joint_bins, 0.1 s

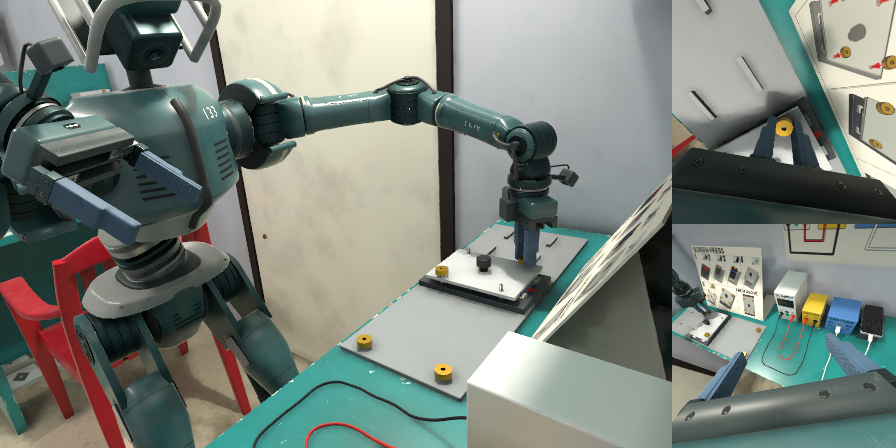R joints 56 62 -16 141 -101 87 33, 395 -195 1112, 70 40 -59, 52 -85 4, 110. L joints 94 51 -106 71 -83 78 66, 547 378 855, 0 0 -100, 73 -69 0, 21. Torso joints 336. Base. Camera 810 -392 1234, -64 68 -35, 75 65 -10

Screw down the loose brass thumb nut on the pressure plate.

128 128 128 128 128 128 128 255 127 128 130 128 127 129 83 32 128 128 128 128
